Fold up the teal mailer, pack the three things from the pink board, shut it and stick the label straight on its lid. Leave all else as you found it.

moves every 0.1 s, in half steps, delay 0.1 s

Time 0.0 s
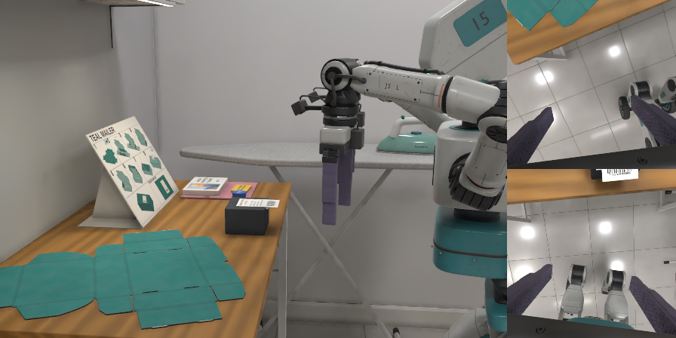C512 R559586621500600500535500594128e598532684 L542583530500600500534500594128e605529493

hold
R500496500 L500496500
R500486500e500486500 L500486500e500486500
R500474500e500472500 L500474500e500472500
R500464500e500462500 L500462500e500462500
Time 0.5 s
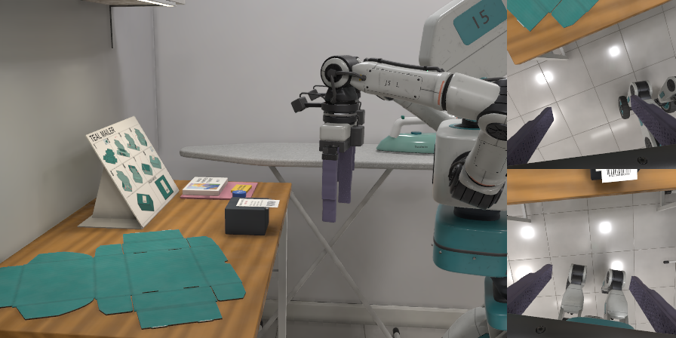C512 R559584621500600500535500594128e598531684 L541581530500600500535500594128e605528493

R500454500e500458498 L500454500e500458502
R500450500e500456498 L500450500e500456502
R500452500e500456498 L500452500e500456502
R500458500e500458500 L500458500e500458500
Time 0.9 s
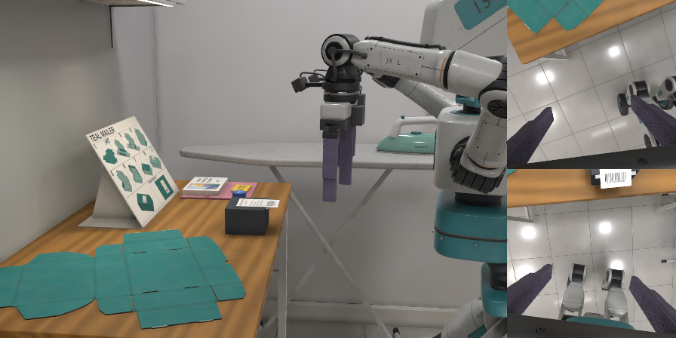C512 R559573621500600500535500594128e598519684 L541570530500600500534500594128e605517493

R500460500e500460500 L500460500e500460500
R500460500e500460500 L500460500e500460500
R500458500e500460500 L500460500e500460500
R500460500e500460500 L500460500e500460500
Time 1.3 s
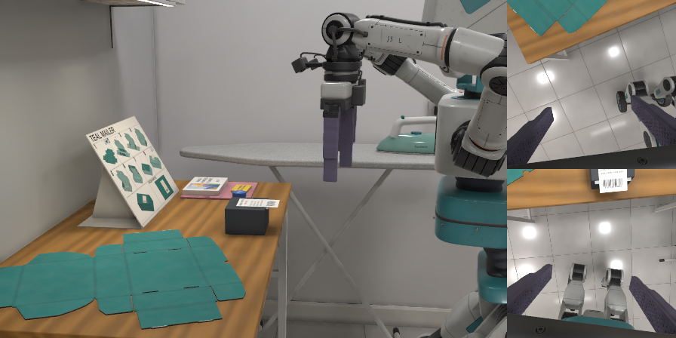C512 R559565621500600500535500594128e598513684 L541562530500600500535500594128e605510493

R500462500e500460500 L500462500e500460500
R500462500e500460500 L500462500e500460500
R500462500e500460500 L500462500e500460500
R500462500e500462500 L500460500e500460500
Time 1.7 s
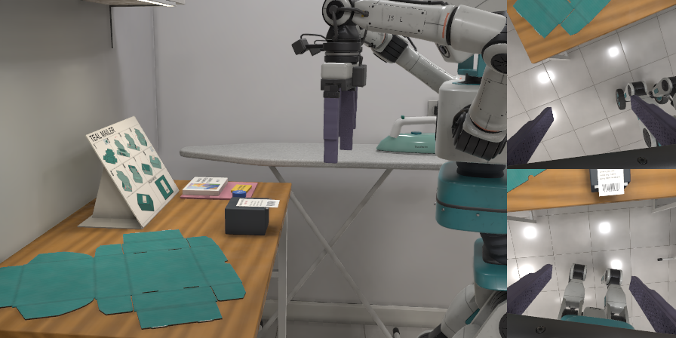C512 R559556621500600500535500594128e598504684 L541553530500600500534500594128e606501493

R500462500e500462502 L500462500e500462500
R500466500e498462502 L500466500e500464498
R500474500e497466504 L500476500e499468496
R500488500e497480504 L500488500e501482496
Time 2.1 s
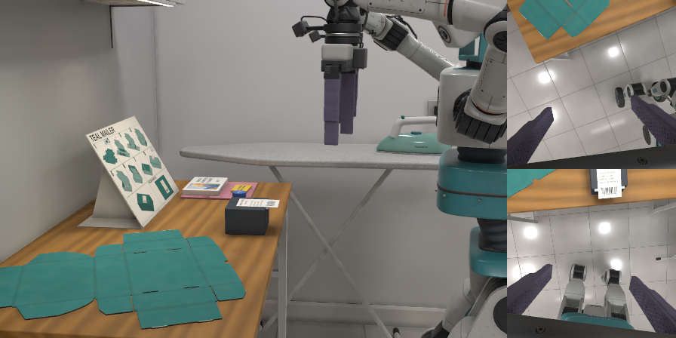C512 R559548621500600500535500594128e598495684 L541545530500600500534500594128e606493493

hold
hold
hold
hold
hold
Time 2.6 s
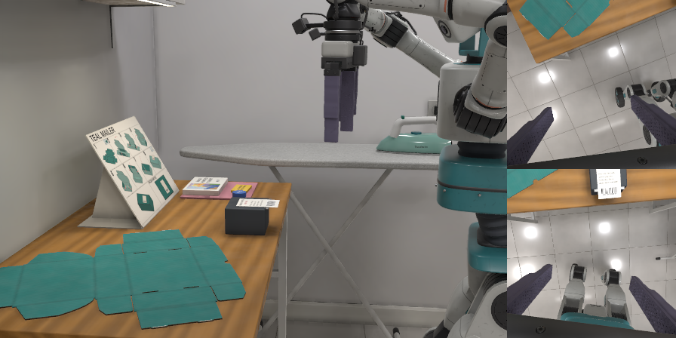C512 R559548621500600500535500594128e598493684 L542545530500600500534500594128e605491492

B500500505
B500500515
B501500529
B502500542
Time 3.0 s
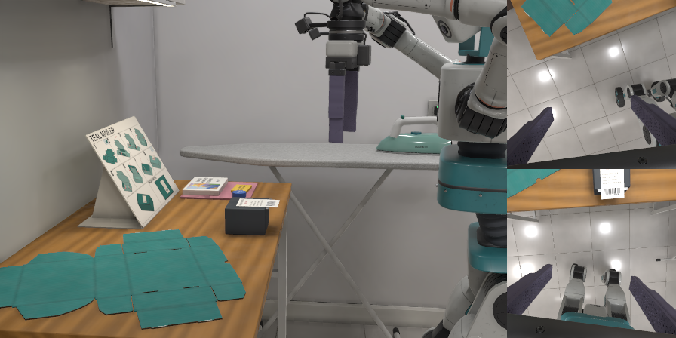C512 R558548617500600500530500595128e594493682 L545545525500600500530500595128e610490491

L500500498 B502500553
R500500498 L502500498 B502500562
B502500569
R501498498 B502500573
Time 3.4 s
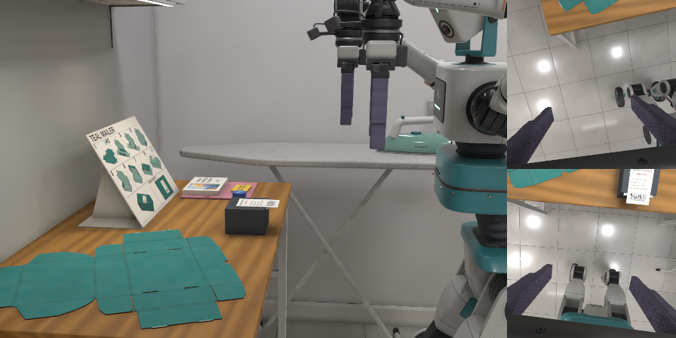C512 R557548603500600500515500599128e584493674 L558545510500600500515500599128e625491487

L501500498 B502500574
B502500573
R500500500 B503500569
B502500562
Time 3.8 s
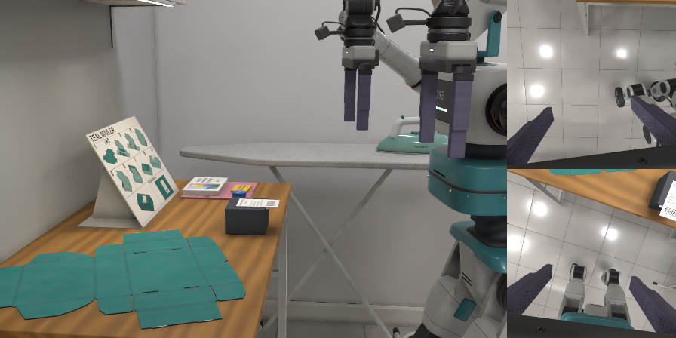C512 R559547582500600500493500600128e570493658 L581545492500600500493500600128e652491484

B502500553
B501501542
L499498502 B501500529
R499500502 L497500500 B501500515
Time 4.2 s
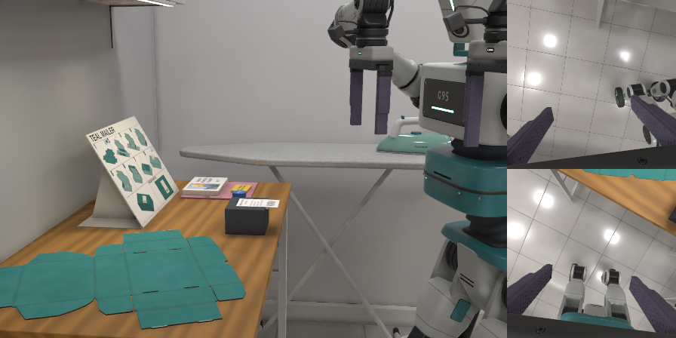C512 R563548569500600500478500598128e562493644 L599545483500600500478500598128e671491486

L496500502 B503500504
R497500503 B511500499
B522500499
B534500501
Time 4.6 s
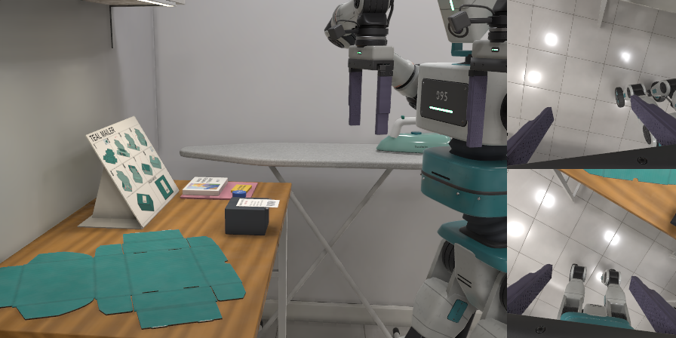C512 R561547567499600500477500597128e559493642 L597544482500600500477500597128e672491486

B545500501
B553500501
L497500500 B559500501
B563500501
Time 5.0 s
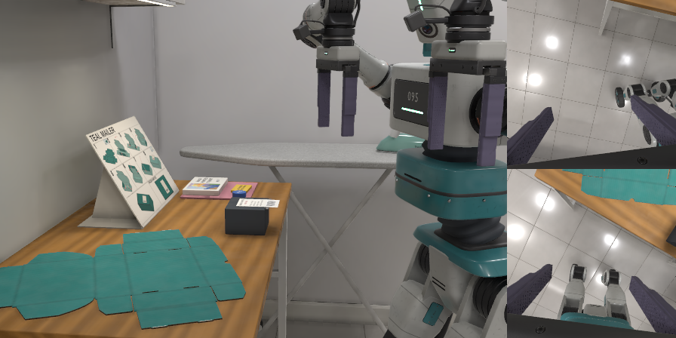C512 R541547562500600500476500597128e541493637 L577545477500600500476500597128e654491482

B565500500
B565500500
B562500501
B557500501
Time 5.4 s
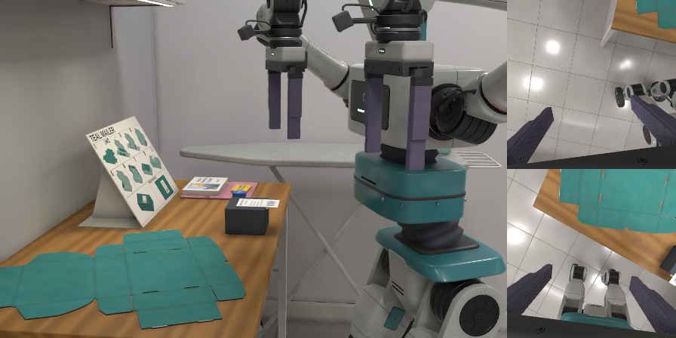C512 R513548555500600500476500597128e514493630 L550545470500600500476500597128e627490475

B549500500
B540500500
B530500501
B519500501
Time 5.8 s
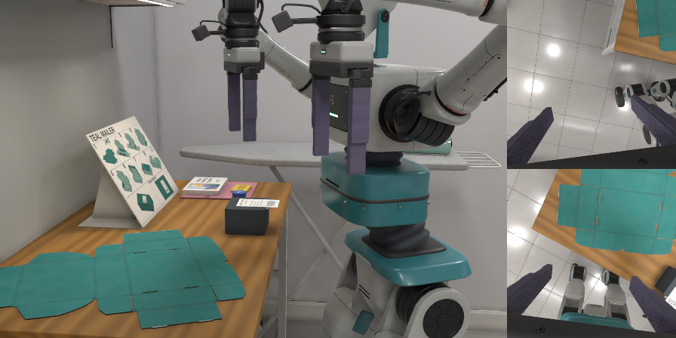C512 R493548550500600500476500597128e492493625 L530545465500600500476500597128e606490470

B508500500
hold
hold
hold
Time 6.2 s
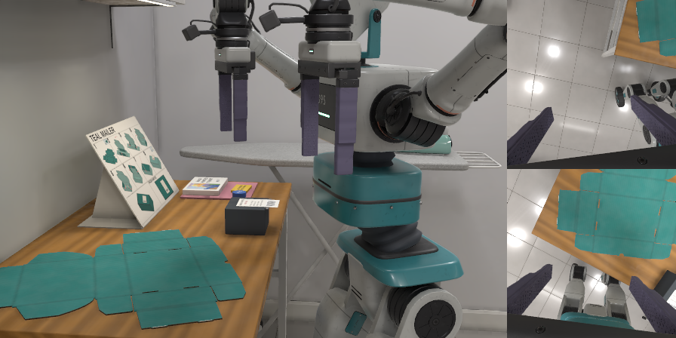C512 R490548550500600500476500597128e487493624 L527544464500600500476500597128e601490469

hold
hold
hold
E498501
E481506
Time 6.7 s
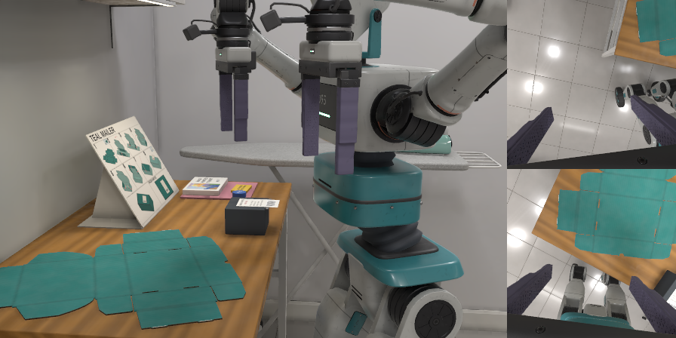C512 R490548550500600500476500597128e487493624 L527545464500600500476500597128e601490469

E452516
E419527
E397534
E394535
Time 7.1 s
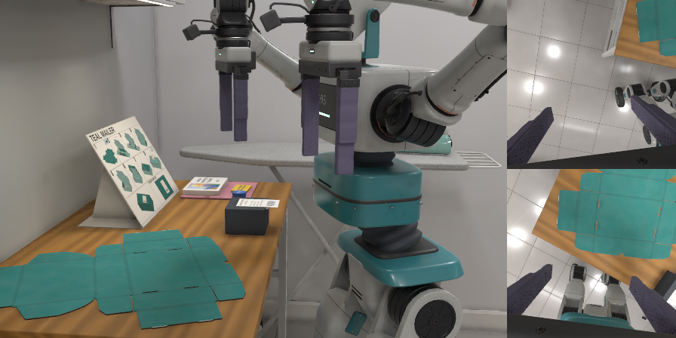C512 R490548550500600500476500597128e487493624 L527545464500600500476500597128e601490469

E411529
E443519
hold
hold
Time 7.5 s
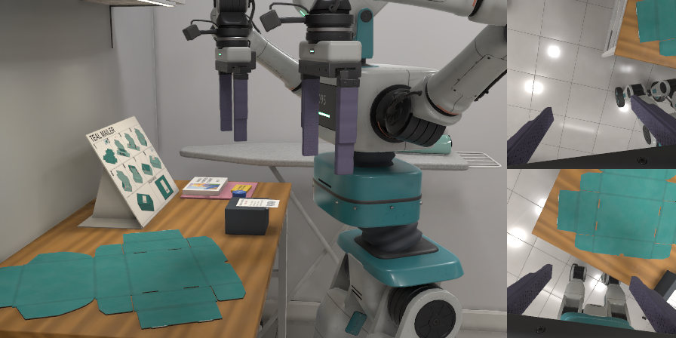C512 R490548550500600500476500597128e487493624 L527545464500600500476500597128e601490469

hold
hold
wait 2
R519504492481520473500
R538504485464542449500
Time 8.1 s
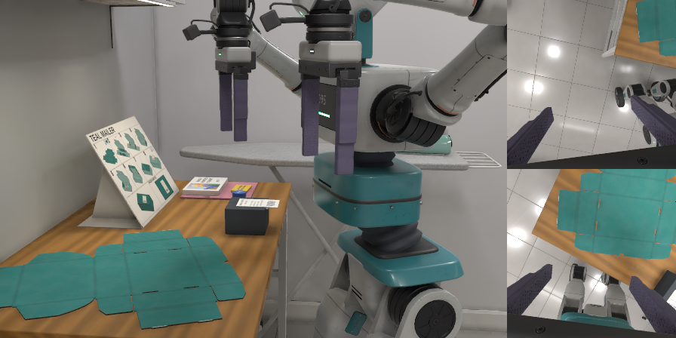C512 R491548549502600498478502597128e485495627 L527545464500600500476500597128e601490469

R538494487460552436500
R536478487465554433500
R528464484469556429500e469564593
R516452484471558428500
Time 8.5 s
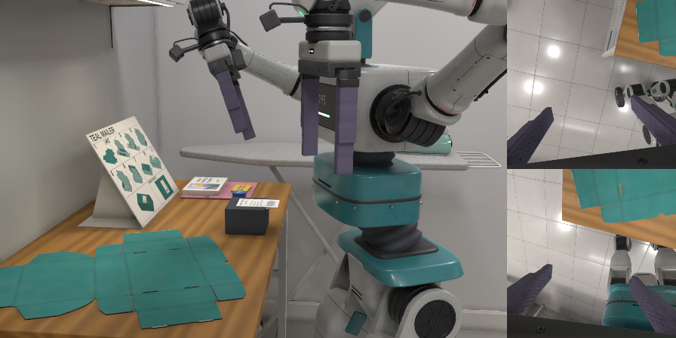C512 R499545546539584463525529592128e476508646 L527545464500600500476500597128e601490469

R501442490476558426500
R487434494478556422500
R470430496482556421500
R454432500484556421500e514544577
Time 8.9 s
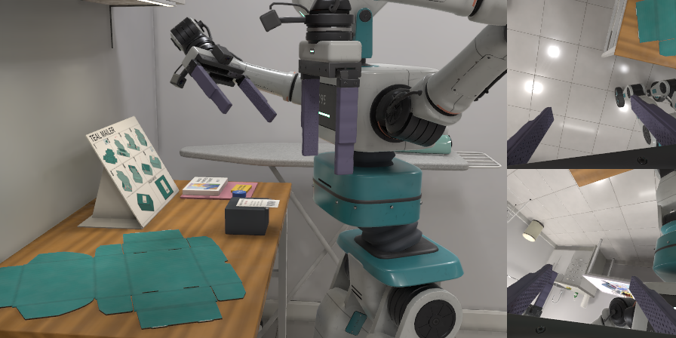C512 R499534544553552433569519570128e474519661 L527545464500600500476500597128e601490469

R437436506487554420500
R424440512487554418500
R411448518487552416500
R400460523489550416500
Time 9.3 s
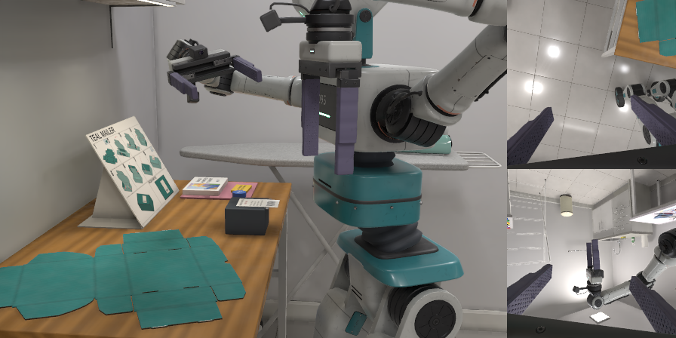C512 R486520545539514409590473535128e478528677 L527545464500600500476500597128e601491469

R391472530489548416500
R386484537489546416500
R383500543489546418500
R385512547489544418500
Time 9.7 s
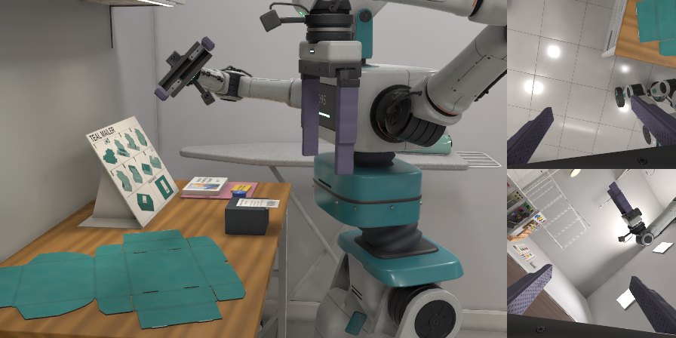C512 R463513552505492400563423509128e484533689 L527545464500600500476500597128e601491469

R388526550487544418500
R394540552487544420500
R402552553489542420500
R412560555488540422500
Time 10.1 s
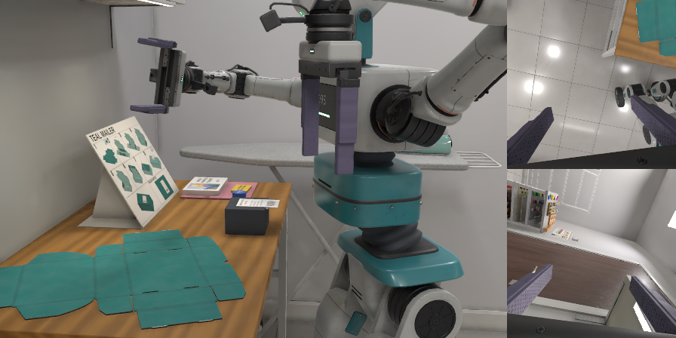C512 R438519563466492406508400506128e490531695 L527545464500600500476500597128e601490469

R422568554488542424500e507480505
R434578554488542424500e502484498
R450586554490542426500
R464592558492542426500
